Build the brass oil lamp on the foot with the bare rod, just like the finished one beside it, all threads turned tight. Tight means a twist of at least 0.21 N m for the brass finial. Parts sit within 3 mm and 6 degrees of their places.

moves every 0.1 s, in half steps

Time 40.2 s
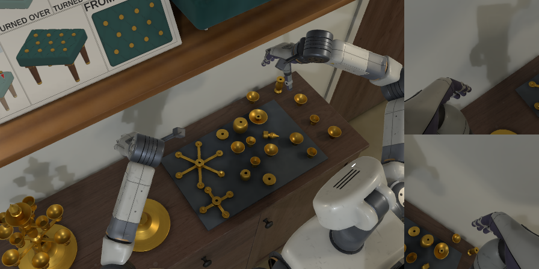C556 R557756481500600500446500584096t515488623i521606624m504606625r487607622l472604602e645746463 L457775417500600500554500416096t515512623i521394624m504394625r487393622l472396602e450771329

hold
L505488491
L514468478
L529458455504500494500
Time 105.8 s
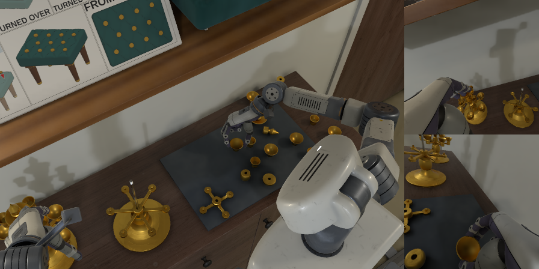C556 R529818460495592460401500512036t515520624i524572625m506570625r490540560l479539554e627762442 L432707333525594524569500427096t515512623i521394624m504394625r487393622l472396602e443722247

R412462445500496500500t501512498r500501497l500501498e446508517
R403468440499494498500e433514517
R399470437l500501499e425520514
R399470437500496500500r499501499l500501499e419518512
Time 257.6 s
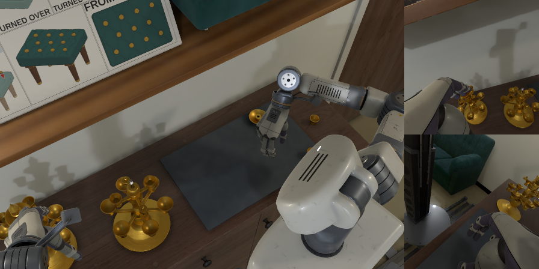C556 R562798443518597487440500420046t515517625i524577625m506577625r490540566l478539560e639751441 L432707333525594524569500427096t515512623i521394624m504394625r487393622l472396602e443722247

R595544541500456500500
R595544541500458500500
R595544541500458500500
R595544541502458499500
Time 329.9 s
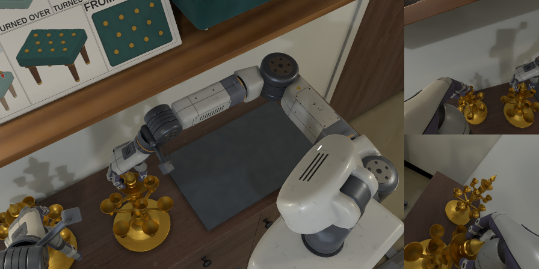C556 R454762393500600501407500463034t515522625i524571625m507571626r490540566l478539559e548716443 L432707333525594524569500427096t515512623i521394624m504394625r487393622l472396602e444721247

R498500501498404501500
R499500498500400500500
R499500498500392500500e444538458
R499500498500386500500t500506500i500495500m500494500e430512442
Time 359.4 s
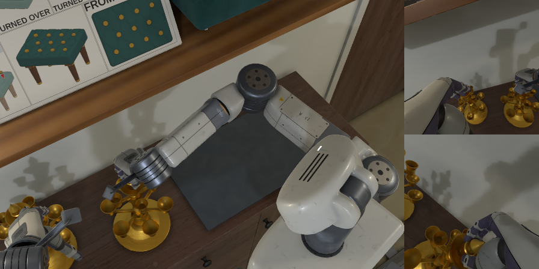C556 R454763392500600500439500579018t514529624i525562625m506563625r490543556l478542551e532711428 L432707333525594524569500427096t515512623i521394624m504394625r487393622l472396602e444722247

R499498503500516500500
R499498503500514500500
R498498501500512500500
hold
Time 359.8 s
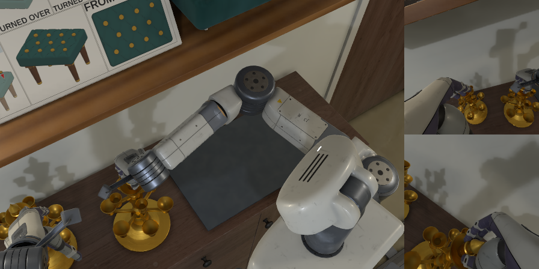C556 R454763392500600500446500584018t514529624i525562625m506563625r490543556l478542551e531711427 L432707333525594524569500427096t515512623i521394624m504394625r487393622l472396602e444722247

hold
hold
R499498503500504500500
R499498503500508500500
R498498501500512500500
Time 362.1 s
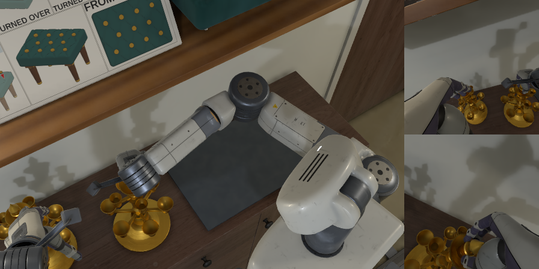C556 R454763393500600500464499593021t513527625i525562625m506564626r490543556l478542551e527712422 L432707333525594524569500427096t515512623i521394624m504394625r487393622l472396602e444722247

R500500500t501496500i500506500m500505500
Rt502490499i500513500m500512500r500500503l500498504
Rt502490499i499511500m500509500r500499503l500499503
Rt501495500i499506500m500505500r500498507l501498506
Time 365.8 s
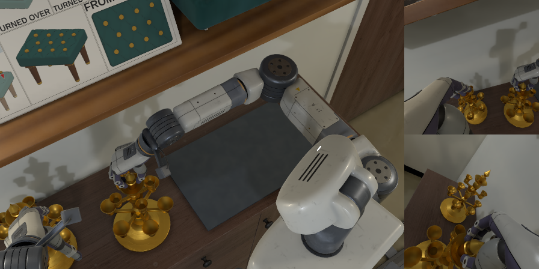C556 R454763393500600500402500482020t515529624i524563625m506564625r490540565l479539558e548718443 L432707333525594524569500427096t515512623i521394624m504394625r487393622l472396602e443722247

Rt502523492i498488496r500500497l501501497
R500500500500504500500m500488495r500500497
R500500500500508500500l500500498
R500500500500516500500r500500497l500500498
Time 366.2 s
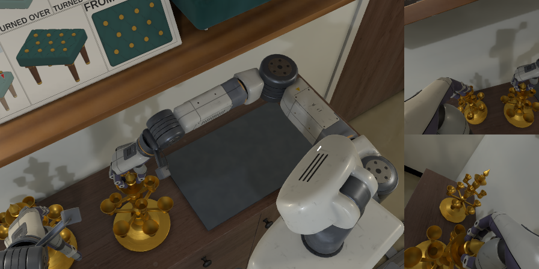C556 R454763392500600500401500483019t515529624i524563625m506564625r490540561l479540556e547718443 L432707333525594524569500427096t515512623i521394624m504394625r487393622l472396602e443722247

R500500500500524500500
R500500500500530500500t502523492r500500497l500501498
R498500501500532500500t503524491l500501498
R498500501500532500500t505527490i498487496m500485494r500501498l500501498
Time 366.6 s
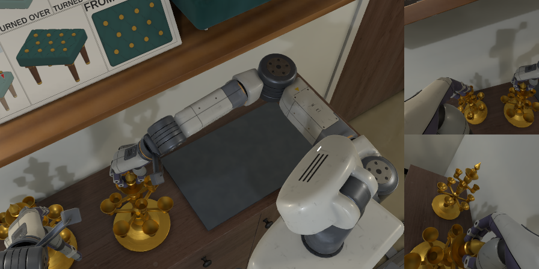C556 R454763392500600500400500502019t512529624i524562625m506564625r491540558l479541553e546716442 L432707333525594524569500427096t515512623i521394624m504394625r487393622l472396602e443722247

R499500503502532499500t507531488i497486495m499483493l500501498
R499500503502530499500t509532487i497486495m499483492
R499500503500528500500t510532487m499482492r499501499
R500500504500522500500t512532487
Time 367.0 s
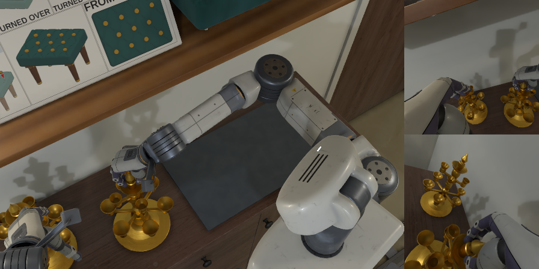C556 R454763392500600500402500521018t509530623i524561625m506564625r490541557l478542551e544714440 L432707333525594524569500427096t515512623i521394624m504394625r487393622l472396602e443722247

R500500504500516500500
Rt514533487r500502499
hold
Rt516533486
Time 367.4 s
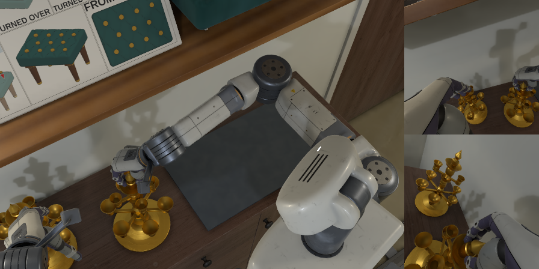C556 R454763392500600500404500528018t508530624i524560625m507565626r490543556l478542551e543714439 L432707333525594524569500427096t515512623i521394624m504394625r487393622l472396602e443722247

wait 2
R500500504500506500500t517533486m498481491
R500500504500508500500
R500500504500512500500t518533485e495488494
R500500504500516500500
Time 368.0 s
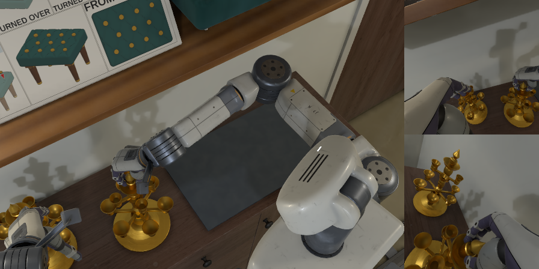C556 R454763392499600500405499531018t509530624i524560625m507565625r490543556l478542551e542713438 L432707333525594524569500427096t515512623i521394624m504394625r487393622l472396602e443722247

R500500504502516499500
R500500504502512499500t519533485
hold
Rt520534485
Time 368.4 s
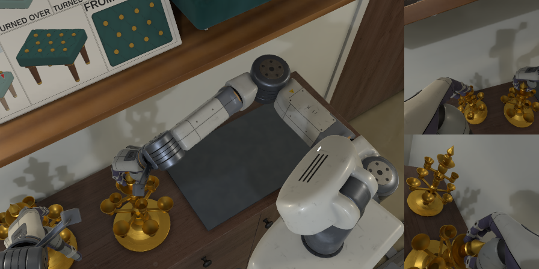C556 R454763392499600500407499537018t509530623i525560625m507565626r490543556l478542551e541712437 L432707333525594524569500427096t515512623i521394624m504394625r487393622l472396602e443722247

hold
hold
R500500504499506498500t520534484i496486494
R500500504500508500500
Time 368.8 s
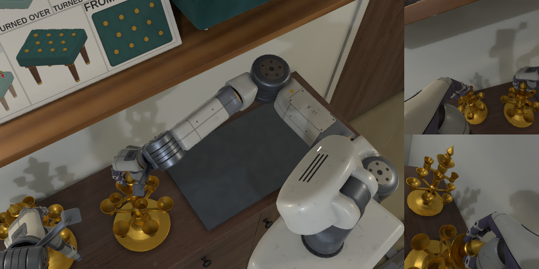C556 R454763392500600500407500538018t511530624i525561625m507564625r490543556l478542551e541712437 L432707333525594524569500427096t515512623i521394624m504394625r487393622l472396602e443722247

R500500504500514500500
R500500504500516500500
R499500503500516500500
R499500503500512500500
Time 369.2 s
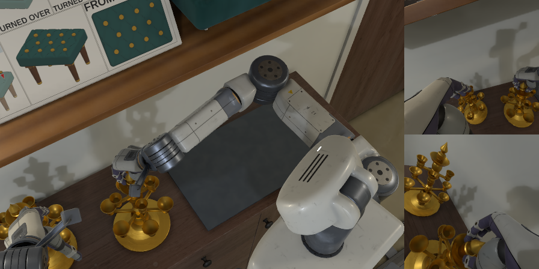C556 R454763392499600500410499544019t512529624i524561625m506564625r490543556l478542551e540712436 L432707333525594524569500427096t515512623i521394624m504394625r487393622l472396602e443722247

hold
hold
Rt491518492i498489496m499484493
Rt488506499i499490496m499485493
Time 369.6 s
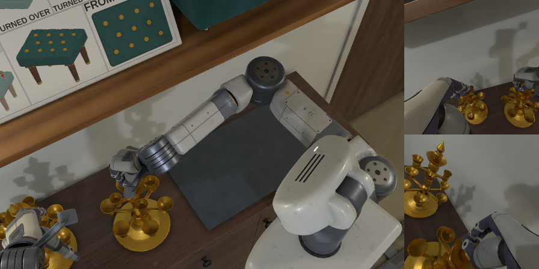C556 R452764392499600500412499547000t532555613i522555623m506559624r490543556l478542551e539712435 L431707333525594524569500427096t515512623i521394624m504394625r487393622l472396602e443722247

Rt488504500m500486494
R513496505499502498500t491501501i500493497m500488495r500500501l500500501
R511498504t488487506i501503500m501499498r500500503l501499503
R511498504t486470509i501515502m500510500r500498507l501498507
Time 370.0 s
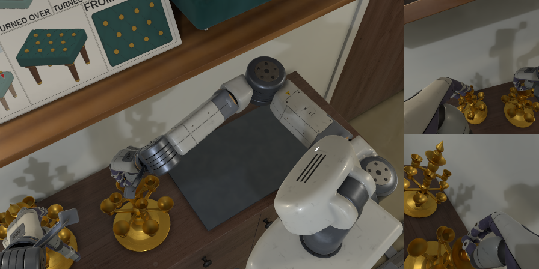C556 R453763392500600501412499548000t531554615i523556623m505561625r490543557l478541552e539712435 L431707333525594524569500427096t515512623i521394624m504394625r487393622l472396602e443722247

Rt486467510i501516502m501514501r500497508l500498505
Rt484465507i501515502m501514501r500498506l500499503
Rt482465505m501507501r500499503l500500502
Rt488480500m500502500r500500502
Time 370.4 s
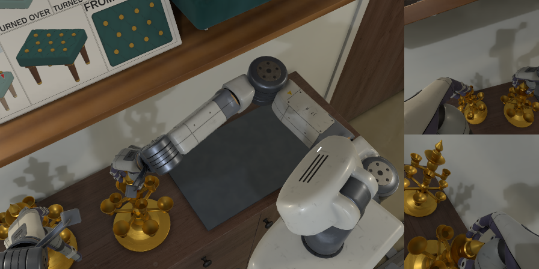C556 R454763392500600500413500548043t515517625i524574625m507576625r490540565l478539557e539712435 L432707333525594524568500427096t515512623i521394624m504394625r487393622l472396602e443722247

Rt499499500l500500502
Rt503507500
hold
hold
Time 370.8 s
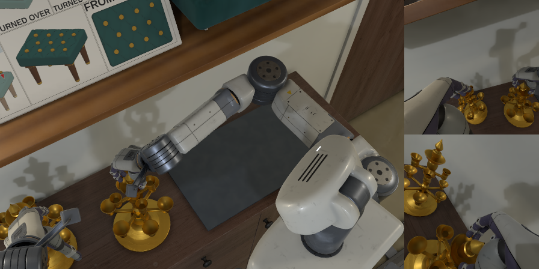C556 R454763392500600500412500548043t514517624i524575626m506575625r490540566l478539559e539712436 L432707333525594524569500427096t515512623i521394624m504394625r487393622l472396602e443722247

Rt501502500
hold
hold
hold
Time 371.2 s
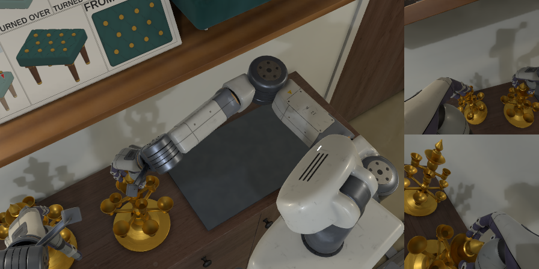C556 R454763393500600500412500548042t515518624i524575626m506575625r490540566l478539559e539712436 L432707333525594524569500427096t515512623i521394624m504394625r487393622l472396602e443722247

R500490500
R500478500
R500458500
R503444501
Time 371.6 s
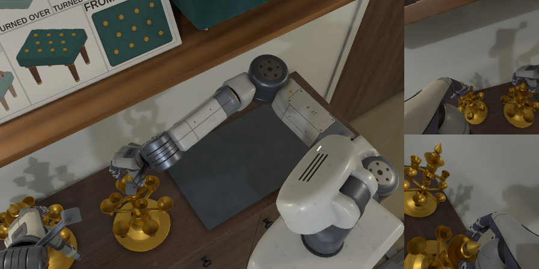C556 R454759393500600500412500548041t515519624i524575626m506575625r490540566l478539559e540710435 L432707333525594524569500427096t515512623i521394624m504394625r487393622l472396602e443722247

R511436504
R527442509t500494500i500506500m500506500e526466512
R560458523t500482500i500518500m500518500e551472533
R589472537t500473500i500529499m500529500e575482551
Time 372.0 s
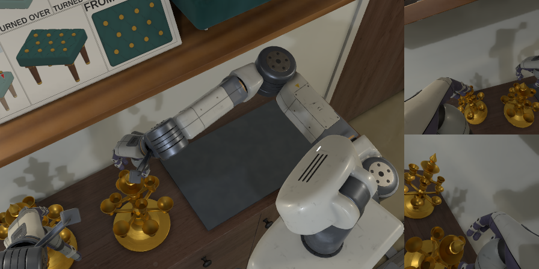C556 R459748394500600500412500548054t515513624i524582626m506582626r490540566l478539559e545704438 L432707333525594524569500427096t515512623i521394624m504394625r487393622l472396602e443722247

R607484544t501476499i500524499m500524500e592492558
R610488545t500485498e597498554
R607490542e601500549
R596490538e597500540
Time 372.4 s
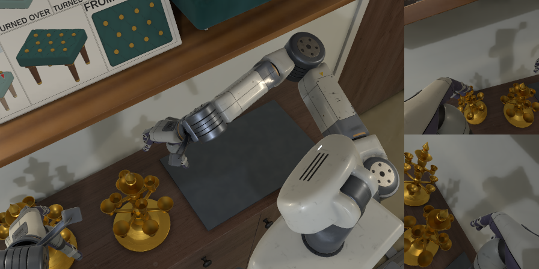C556 R480745403499600500412499548096t515488623i524604625m506606626r490540566l478539559e563703448 L432707333525594524569500427096t515512623i521394624m504394625r487393622l472396602e444722247

R576490530t500499500i500502499
R552494520
R525498510
R506500504
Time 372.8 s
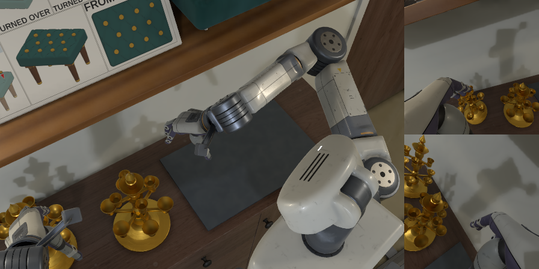C556 R492744408499600500412499548096t515487623i524602626m506606626r490540566l478539559e575703453 L432707333525594524569500427096t515512623i521394624m504394625r487393622l472396602e444722247

hold
hold
hold
hold
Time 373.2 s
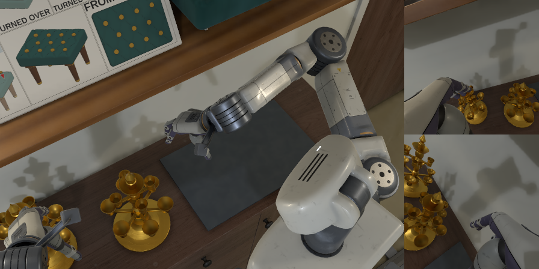C556 R491744408500600500412500548096t515487623i524602626m506606626r490540566l478539559e575703452 L432707333525594524569500427096t515512623i521394624m504394625r487393622l472396602e443722247

hold
hold
hold
R500500500
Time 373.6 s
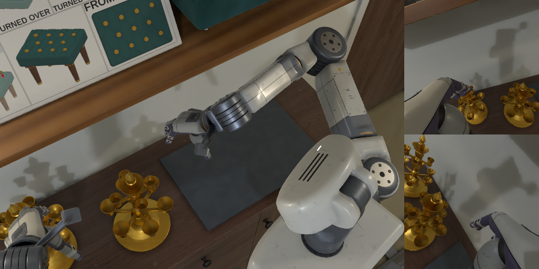C556 R491744408500600500412500548096t515487623i524602626m506606626r490540566l478539559e575703452 L432707333525594524569500427096t515512623i521394624m504394625r487393622l472396602e444722247

hold
hold
hold
hold
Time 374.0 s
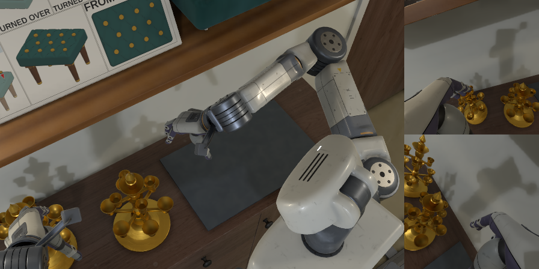C556 R492744408500600500412500548096t515487623i524602626m506606626r490540566l478539559e575703452 L432707333525594524569500427096t515512623i521394624m504394625r487393622l472396602e444722247

done
